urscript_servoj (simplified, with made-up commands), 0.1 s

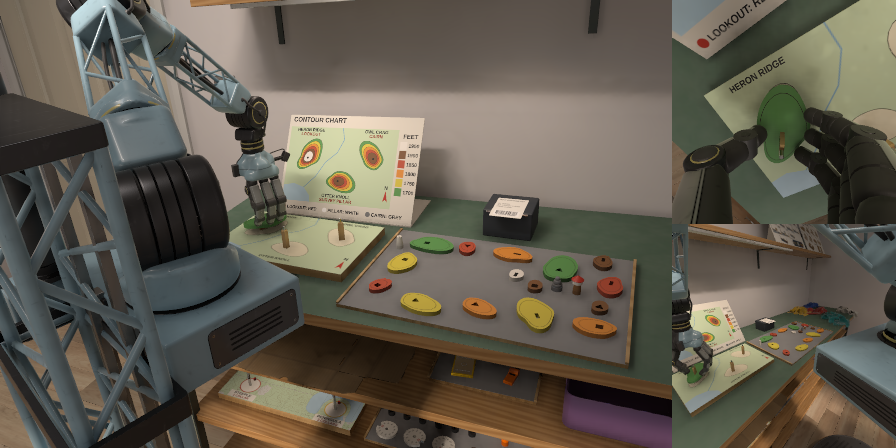R joints -74 56 -40 94 46 48 116, 550 526 73, 0 -1 -100, -20 -98 1, 50, tips 0 -35 176, 30 34 179, 0 38 178, -30 27 178. Torso joints 566. Base. Camera -219 -661 661, 59 69 -42, 73 -68 -9
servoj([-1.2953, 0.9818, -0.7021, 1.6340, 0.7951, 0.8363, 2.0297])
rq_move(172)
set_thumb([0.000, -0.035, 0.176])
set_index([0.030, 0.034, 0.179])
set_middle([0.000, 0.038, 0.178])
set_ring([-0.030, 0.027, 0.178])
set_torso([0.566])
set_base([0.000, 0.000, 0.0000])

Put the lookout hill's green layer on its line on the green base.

servoj([-1.2876, 0.9995, -0.6893, 1.6354, 0.8118, 0.8147, 2.0177])
rq_move(197)
set_thumb([0.000, -0.026, 0.173])
set_index([0.030, 0.027, 0.177])
set_middle([0.000, 0.034, 0.177])
set_ring([-0.030, 0.025, 0.177])
